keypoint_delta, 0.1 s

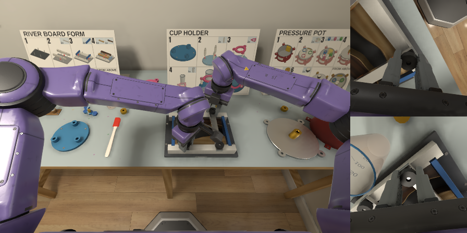R 159 477 412, 0 100 0, 87 0 -49, 27. L 39 477 252, 0 100 0, -69 0 -73, 27. Base. Head 0 52. Camera 546, 0 78 62, 100 0 0

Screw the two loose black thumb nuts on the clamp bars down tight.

R499500501525501486479500513 L500500500519500520482500481 B500500500
